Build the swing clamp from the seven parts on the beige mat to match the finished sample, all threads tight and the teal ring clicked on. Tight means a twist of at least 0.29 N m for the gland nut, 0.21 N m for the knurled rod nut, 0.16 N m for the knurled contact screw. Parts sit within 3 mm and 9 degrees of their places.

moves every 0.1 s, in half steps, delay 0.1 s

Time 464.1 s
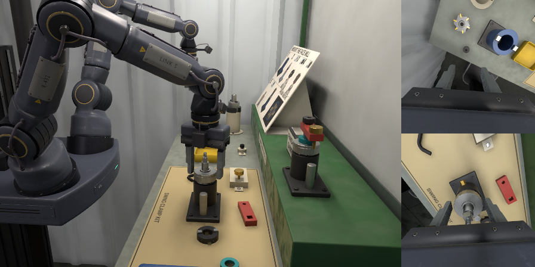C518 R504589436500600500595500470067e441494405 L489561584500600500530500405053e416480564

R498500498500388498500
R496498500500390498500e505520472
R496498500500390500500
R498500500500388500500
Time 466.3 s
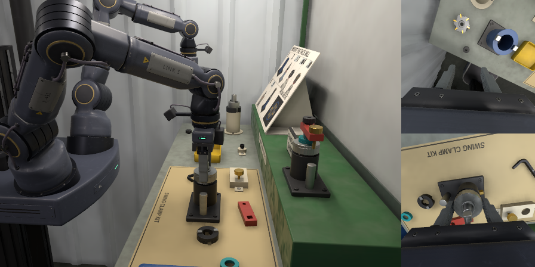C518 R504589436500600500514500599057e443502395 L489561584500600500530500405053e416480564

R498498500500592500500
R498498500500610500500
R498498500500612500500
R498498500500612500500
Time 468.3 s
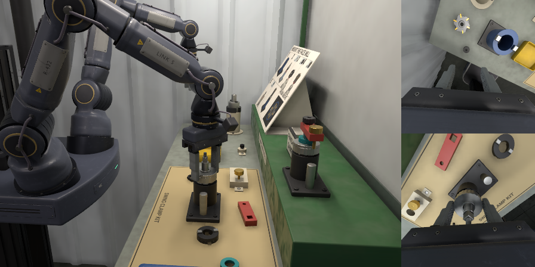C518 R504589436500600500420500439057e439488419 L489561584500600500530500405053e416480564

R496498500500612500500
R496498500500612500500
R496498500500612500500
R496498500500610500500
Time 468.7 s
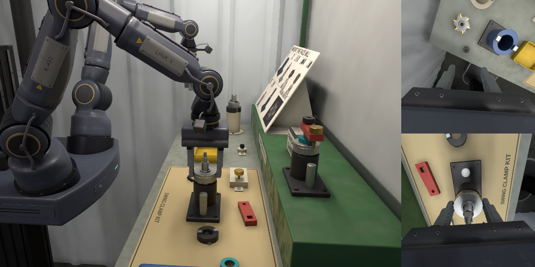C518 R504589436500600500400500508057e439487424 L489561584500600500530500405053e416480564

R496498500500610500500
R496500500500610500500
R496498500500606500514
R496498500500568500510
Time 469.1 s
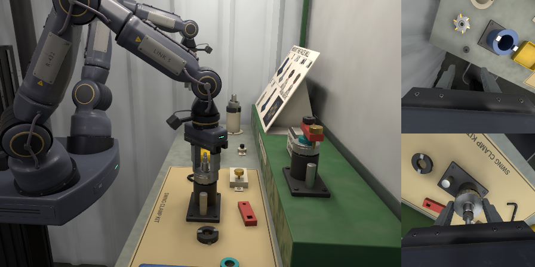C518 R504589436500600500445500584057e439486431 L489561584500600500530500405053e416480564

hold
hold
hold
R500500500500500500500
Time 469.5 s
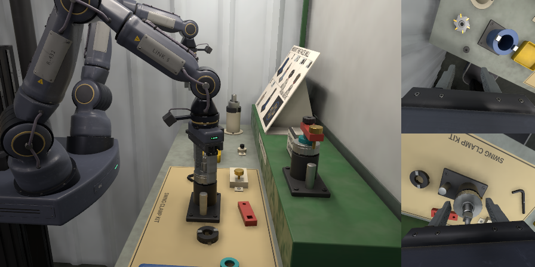C518 R504589436500600500463500593067e438486434 L489561584500600500530500405053e416480564

hold
hold
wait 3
R496500498500454500500
R496500498500408500500
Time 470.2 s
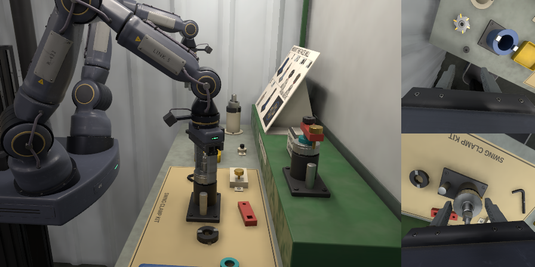C518 R504589437500600500463500593067e439486434 L489561584500600500530500405053e416480564

R498498498500390500500
R498498500500390500500
R498498500500388500500
R498498498500388500500e505508462
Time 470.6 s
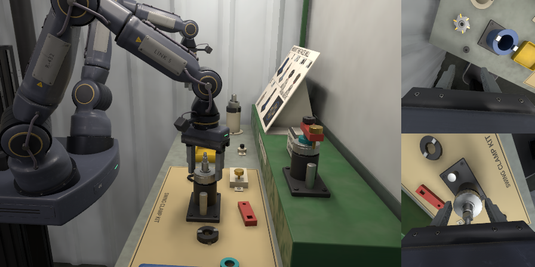C518 R504589436500600500415500553067e439487428 L489561584500600500530500405053e416480564

R498498498500390500500
R498498498500388500500
R498500500500390500500
R498500500500390500500
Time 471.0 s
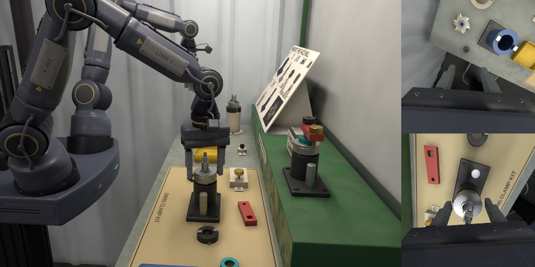C518 R504589436500600500407500463067e439488421 L489561584500600500530500405053e416480564

R498500500500390500500
R498498500500388500500
R498498500500388500500
R498498500500390500500
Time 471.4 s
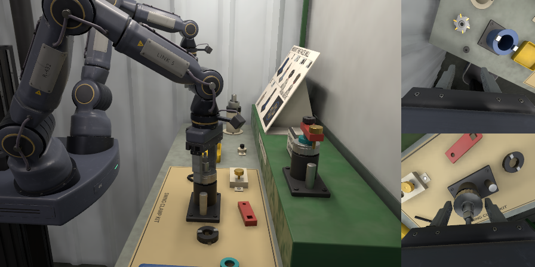C518 R504589436500600500454500411067e440490415 L489561584500600500530500405053e416480564

R498500500500388500500
R498500498500388500500
R498500498500390500500
R498498500500390500500
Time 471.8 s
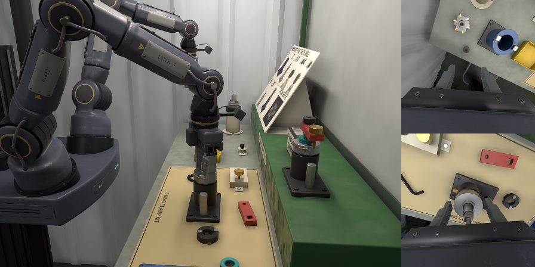C518 R504589436500600500543500410067e440492410 L489561584500600500530500405053e416480564

R498498500500388500500
R498498500500388500500e505518472
R498500500500388500500
R498500500500388500500
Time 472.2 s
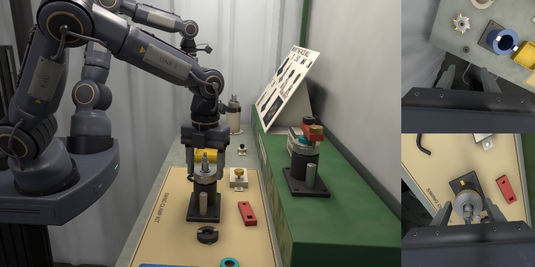C518 R504589436500600500595500469067e441495405 L489561584500600500530500405053e416480564

R498498500500390500500
R498498500500390500500
R498498500500388498500
R498500500500388498500
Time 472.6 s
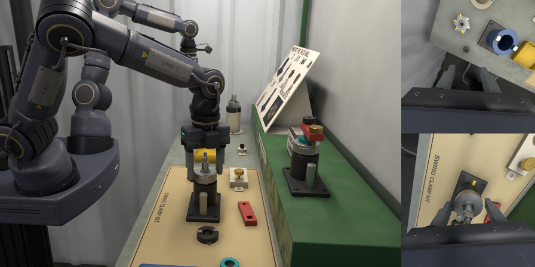C518 R504589436500600500587500549067e442498400 L489561584500600500530500405053e416480564

R496500500500390500500
R498500500500396500500
R498498500500434500500e506516483
R498498498500476500500
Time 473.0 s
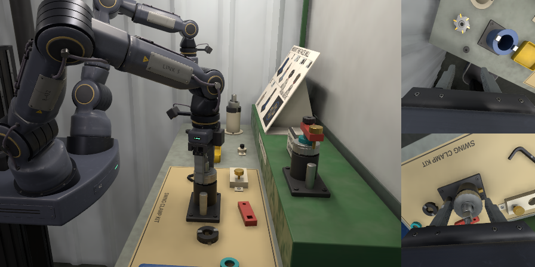C518 R504589436500600500525500597067e443502396 L489561584500600500530500405053e416480564

hold
R498500500500500500460
R498498502500500500460
R498498500500500500460
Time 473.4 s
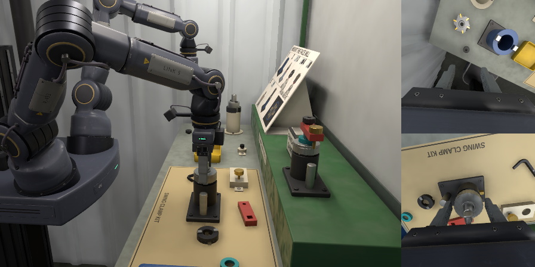C518 R504589436500600500514500599067e443503394 L489561584500600500530500405053e416480564

hold
R498500500500502500460
R498500500500502500490
R498500500500500500490
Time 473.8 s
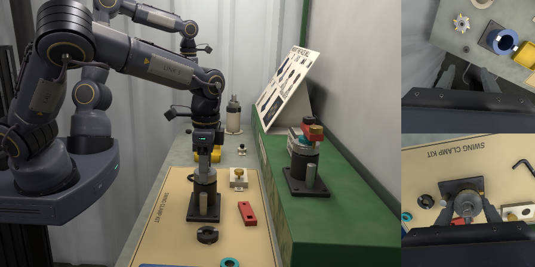C518 R504589436500600500514500599057e443503395 L489561584500600500530500405053e416480564

R498500500500500500490
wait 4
R498500500500546500500
R498500500500590500500
R498500500500610500500
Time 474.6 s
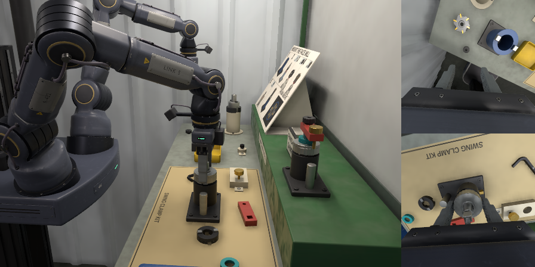C518 R504589436500600500526500596057e443502395 L489561584500600500530500405053e416480564

R498500500500610500500
R498500500500610500500
R498500500500612500500
R498500500500614500500
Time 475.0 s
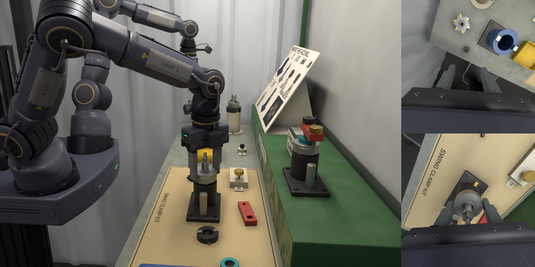C518 R504589436500600500583500556057e442498400 L489561584500600500530500405053e416480564

R498500500500614500500
R496500500500612500500
R496500500500612500500e498490518
R496500500500610500500
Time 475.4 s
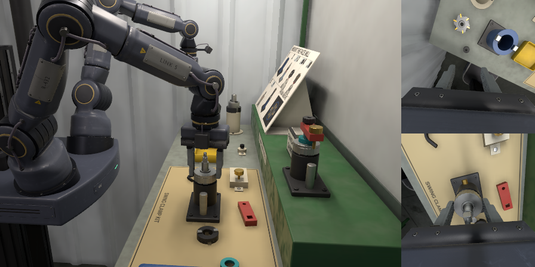C518 R504589436500600501597500477057e441494405 L489561584500600500530500405053e416480564

R496500500500610500500
R496500500500614500500
R496500500500610500500
R496500500500612500500
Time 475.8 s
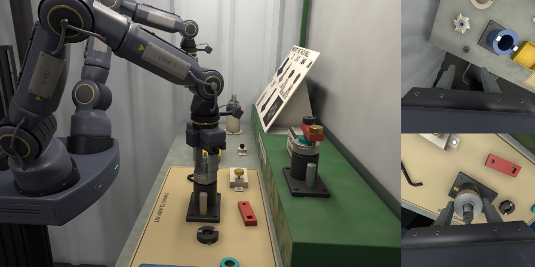C518 R504589436500600500541500409057e440492410 L489561584500600500530500405053e416480564

R496500500500612500500
R496500500500612500500
R496500500500612500500
R496500500500614500500
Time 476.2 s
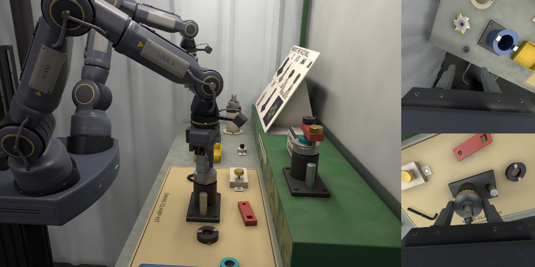C518 R504589436500600500461500408057e440490416 L489561584500600500530500405053e416480564

R496500500502610500500
R496500500502612500500
R496500500500610500500
R496500500500610500500
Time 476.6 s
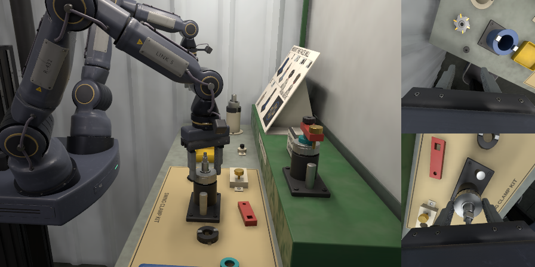C518 R504589436500600500406500467057e439488422 L489561584500600500530500405053e416480564

R496500500500614500500e501496524
R496500500500612500500
R496500500500612500500
R496500500500612500500
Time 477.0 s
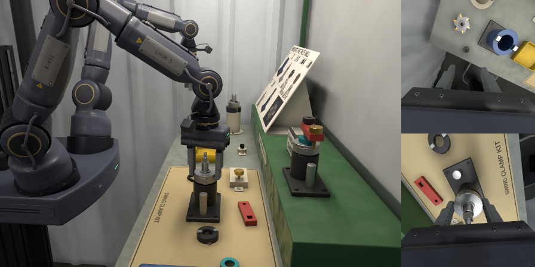C518 R504589436500600500411500546057e439487427 L489561584500600500530500405053e416480564

R496500500500606500514
R496500500500566500510
R498500500500524500500
hold
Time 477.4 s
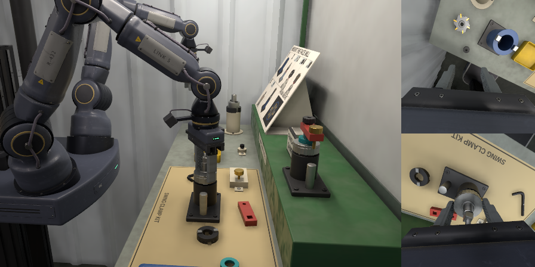C518 R504589436500600500459500591057e439486433 L489561584500600500530500405053e416480564

hold
hold
R498498498500492500500
R496498500500458500500
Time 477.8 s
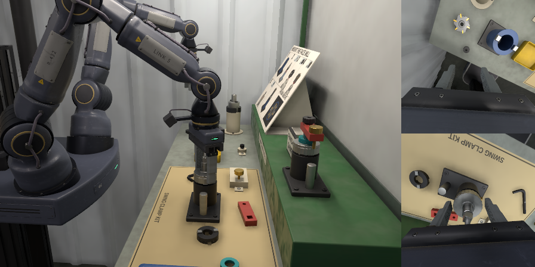C518 R504589436500600500463500593067e439486434 L489561584500600500530500405053e416480564

R498498500500420500500
R498498500500402500500
R498498498500400500500
R498500498500400500500
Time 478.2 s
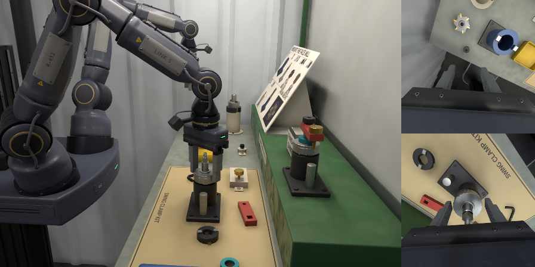C518 R504589436500600500430500572067e439486430 L489561584500600500530500405053e416480564

R498500500500398500500
R498498500500398500500
R498498500500400500500
R498498498500400500500
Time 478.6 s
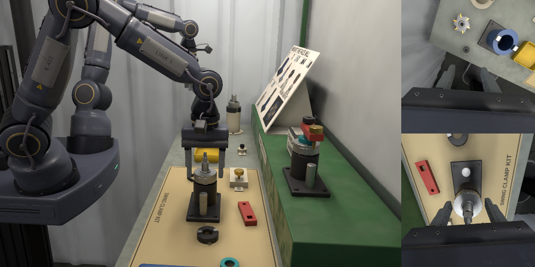C518 R504589437500600500400500505067e439487424 L489561584500600500530500405053e416480564

R498500498500398500500
R498500500500396500500e504512466
R498500500500398500500
R498498498500400500500
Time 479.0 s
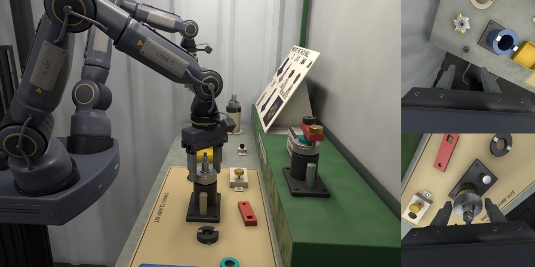C518 R504589436500600500430500429067e440489418 L489561584500600500530500405053e416480564

R498498500500406500500
R498498500500442500500
R498500500500478500500
hold
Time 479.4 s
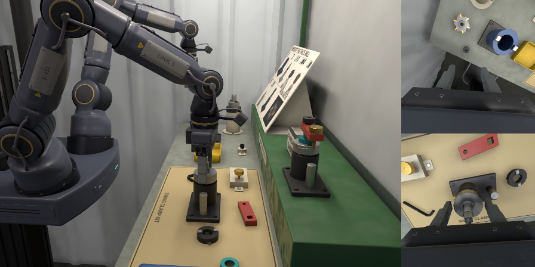C518 R504589436500600500484500401067e440490413 L489561584500600500530500405053e416480564

R498498500500500500460
R496498500500502500460
R496498500500502500460
hold
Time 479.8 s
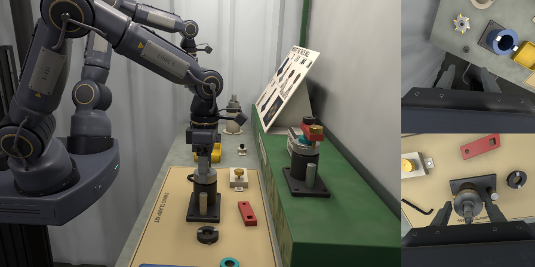C518 R504589436500600500486500401067e440490413 L489561584500600500530500405053e416480564

R498500498500500500460
R500500500500500500490
R500500500500500500490
R500500500500500500490
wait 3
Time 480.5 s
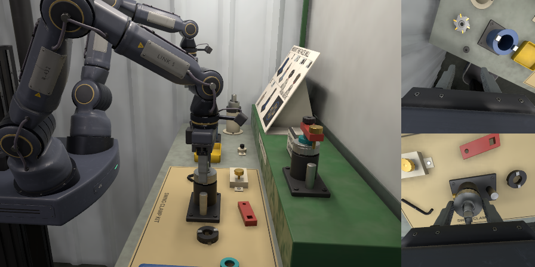C518 R504589436500600500486500401057e440491413 L489561584500600500530500405053e416480564

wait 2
R500500500500522500500
R500500500500544500500
R500500500500554500500
R500500498500554500500
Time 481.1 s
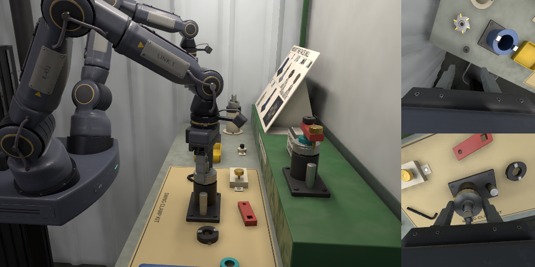C518 R504589436500600500466500406057e440490414 L489561584500600500530500405053e416480564

R498500498500554500500
R498500498500554500500
R498500498500554500500
R498498498500556500500
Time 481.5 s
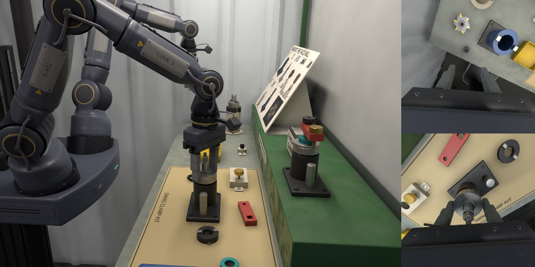C518 R504589437500600500433500426057e440489417 L489561584500600500530500405053e416480564

R498498498500554500500
R498498498498554500500
R498498498498552500500
R498498498500552500500
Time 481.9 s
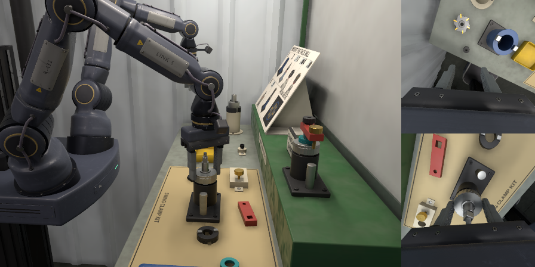C518 R504589437500600500409500458057e439488420 L489561584500600500530500405053e416480564

R498498498500554500500
R498498498500554500500
R498498498500554500500
R496498498500552500500
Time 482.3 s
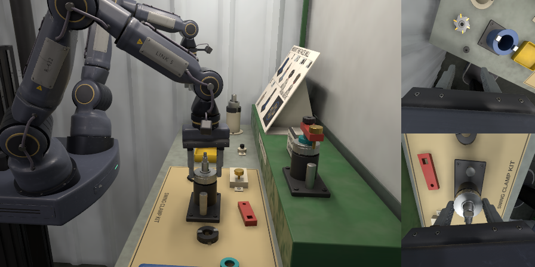C518 R504589437500600500400500496057e439488423 L489561584500600500530500405053e416480564

R496498498500554500500
R496498498500554500500
R496498498500554500500
R498498500500500500500
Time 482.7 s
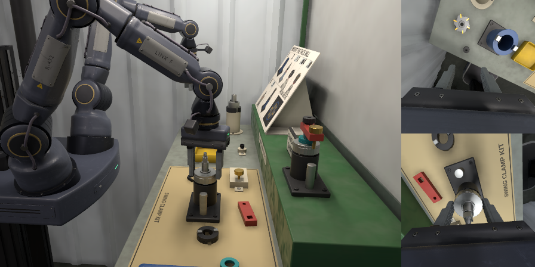C518 R504589436500600500406500534058e439487426 L489561584500600500530500405053e416480564

R498500500
hold
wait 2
R498500500500500500500
R498500500500512500500
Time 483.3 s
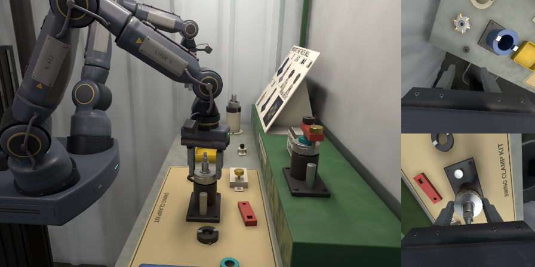C518 R504589436500600500405500531058e439487426 L489561584500600500530500405053e416480564

R498500500500528500500
R498500500500540500500
R498500500500542500500
R498498500500540500500
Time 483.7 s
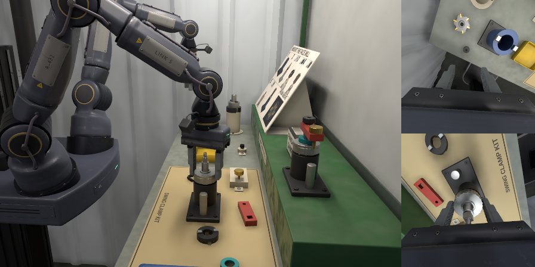C518 R504589436500600500411500545057e439487428 L489561584500600500530500405053e416480564

R496498500500540500500
R496498498500538500500
R496498500500538500500
R498498500500526500500
